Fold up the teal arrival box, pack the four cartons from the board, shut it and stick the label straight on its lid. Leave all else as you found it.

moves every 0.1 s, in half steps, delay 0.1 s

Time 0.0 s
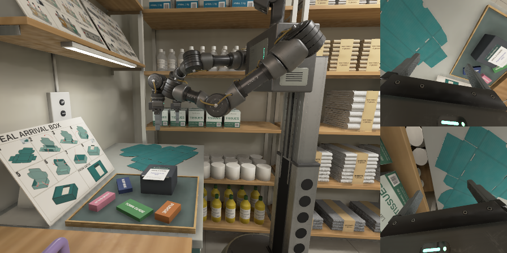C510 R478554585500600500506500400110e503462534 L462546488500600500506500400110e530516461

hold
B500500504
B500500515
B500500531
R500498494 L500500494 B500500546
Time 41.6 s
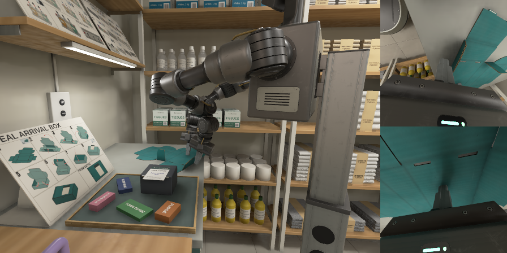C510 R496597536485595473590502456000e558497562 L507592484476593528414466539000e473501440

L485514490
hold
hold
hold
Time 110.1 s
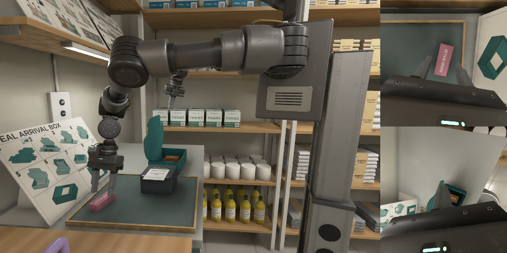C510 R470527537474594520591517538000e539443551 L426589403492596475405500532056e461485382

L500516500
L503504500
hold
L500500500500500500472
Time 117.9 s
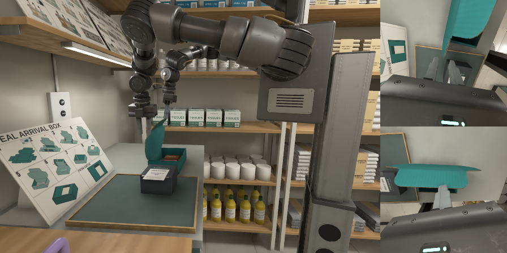C510 R469539504487599502489497599000e526445531 L451549460501599514599501485026e466453397

R505554507
R505538507
R514504502
R520470501502496501526
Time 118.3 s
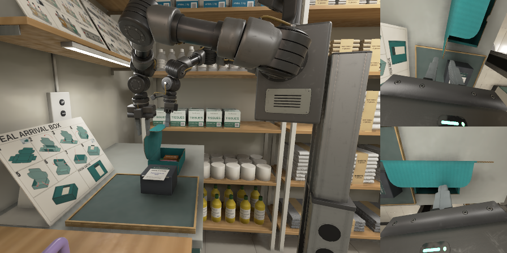C510 R470548505489599501489497599000e525451533 L450549461502599514599500485026e466453397

R515442523503472500500
R507434548504446498500
R493456570504428498500
R483486582503420497500e517498530
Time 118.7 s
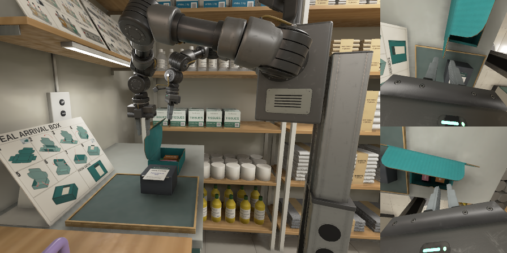C510 R472537511488599501463495593025e530443537 L450549461502599514599500485026e466453397

R478508589501418496500e507528532
R475518586501416498500e501540530
R468532575499416502500e494554523
R467544558497420503500e484564510
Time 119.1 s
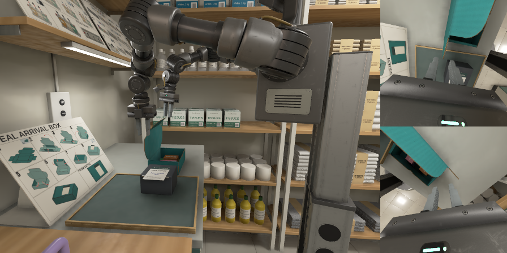C510 R467539529491599495417495555026e532446543 L450549461502599514599500485026e466454397

R470550535496436505500e478562498
R473548517498452506500
R483530504499474504500
hold
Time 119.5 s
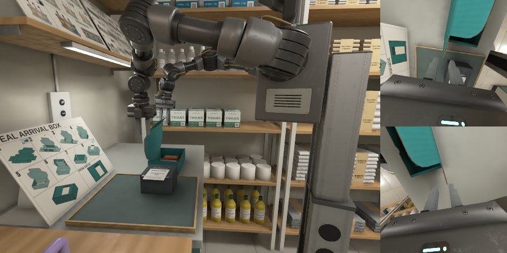C510 R461549536492599489402494516026e528458543 L450549461502599514599500485026e466453397

hold
hold
hold
hold
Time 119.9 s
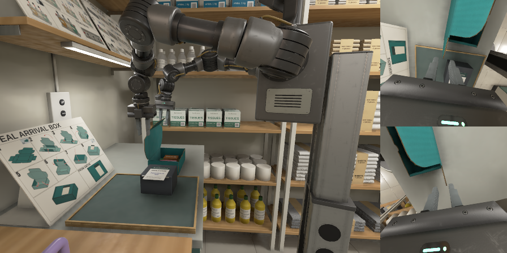C510 R461549536491599489401493515026e528459542 L450549461502599514599500485026e466453397

hold
R497500500
L500500500
hold
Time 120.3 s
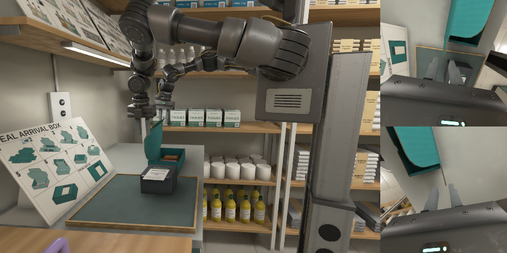C510 R460549536491599489401493515026e528459542 L450549461502599514599500485026e466453397

hold
R494522500502498504500 L499522507500498500500
R487544503502496507500 L497544513500496500500
R490548502 L497546513
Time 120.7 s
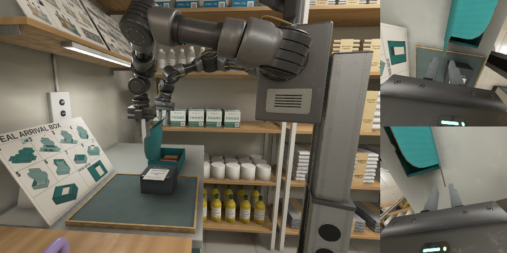C510 R460552536490599489401491514026e527460542 L450552462502599514599500486026e466455398

R494534500500498503474 L498532509500498500474
R500516497502500501500 L502518501
hold
hold
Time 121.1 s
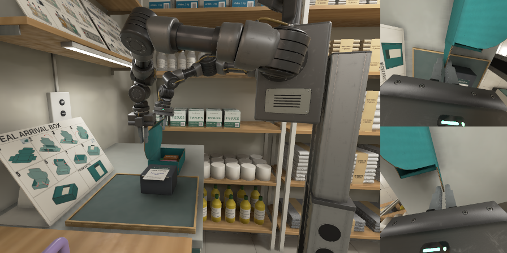C510 R459558536488599490401490513005e527465542 L449558463502599514599500487004e465460401

hold
hold
R500500500500504500500 L502500501500496497500
R513500497495528493500 L510500501500474500500
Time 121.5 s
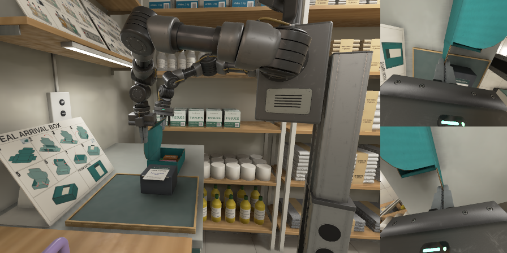C510 R459558536489599490401491514003e526465542 L449558463501599514599501487002e465460401

R528502492491554489500 L524502499502450504500e498502493
R541504482490574499500 L534504500504434508500e498502493
R551506477493584512500 L537506505507428514500
R550508472493586518500 L538508511510426516500
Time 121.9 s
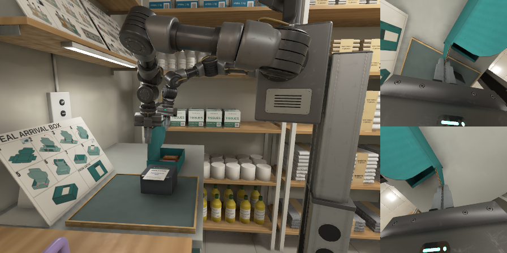C510 R465559533487599491416494553002e530466548 L454558463491598515597506524002e465460399

R545510468490586521500 L535510514511428515500
R538512461488588521500 L528514516515430513500
R533514455488588521500e514524517 L526514516518430513500
R523514454486584520500 L523514519521430512500
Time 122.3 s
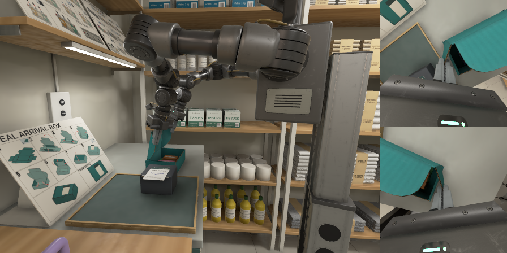C510 R474561527468595499466489593002e540471562 L461560466472595514570510570002e465464404

R518512457485578518500 L520514522522432511500
R512512463483568520500 L519514524522438511500e522524558
R510516469486556522500 L519516521521446512500e531510568
R512522479495534527500 L519524511518468523500e539502575
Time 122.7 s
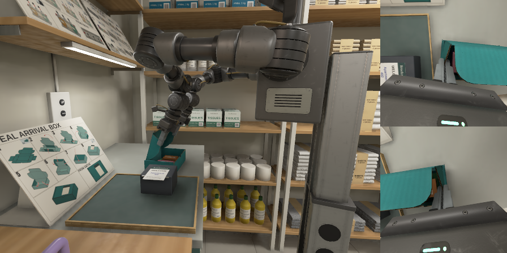C510 R478563519457590510520499598002e538477560 L465563470457590512529502596002e469468416

R519526487504512532500 L521530500513488532500e548506582
R522532492509500536500 L524536494510500537500e561524593
R521534494509500536500 L521536494510502535500e563542590
R514522499506500524500 L515524497506500521500e543536554
